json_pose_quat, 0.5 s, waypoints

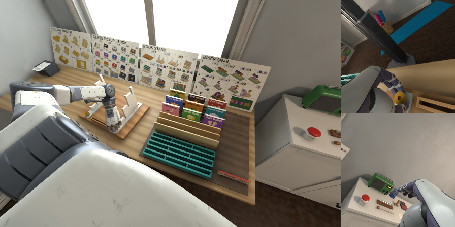R 502 -405 377, 53 0 -85, 85 0 53, 96, tips 15 -12 123, 21 106 124, 4 106 125, -13 107 122, -28 104 102. L 261 561 52, 1 -1 -100, 64 76 0, 20, tips 17 -28 124, 24 -63 125, 6 -64 125, -10 -41 57, -21 -40 52. Base. Head 37 52. Camera 111 45 749, 49 36 -79, 60 -80 0
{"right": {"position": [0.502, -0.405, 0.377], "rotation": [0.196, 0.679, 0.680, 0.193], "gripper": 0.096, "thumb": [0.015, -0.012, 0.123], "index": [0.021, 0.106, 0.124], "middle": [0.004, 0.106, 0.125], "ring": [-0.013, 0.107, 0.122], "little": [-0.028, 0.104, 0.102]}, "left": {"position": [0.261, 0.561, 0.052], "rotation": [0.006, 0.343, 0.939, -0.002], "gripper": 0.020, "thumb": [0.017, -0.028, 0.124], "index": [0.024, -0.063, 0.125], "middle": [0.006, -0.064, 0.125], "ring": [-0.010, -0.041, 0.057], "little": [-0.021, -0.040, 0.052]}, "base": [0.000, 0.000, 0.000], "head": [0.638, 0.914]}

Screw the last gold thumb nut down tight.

{"right": {"position": [0.501, -0.405, 0.377], "rotation": [0.196, 0.679, 0.681, 0.193]}, "left": {"position": [0.262, 0.560, 0.051], "rotation": [0.001, -0.078, 0.997, -0.004], "gripper": 0.027, "thumb": [0.016, -0.025, 0.124], "index": [0.024, -0.067, 0.125], "middle": [0.005, -0.066, 0.125], "ring": [-0.009, -0.040, 0.058], "little": [-0.021, -0.041, 0.053]}}
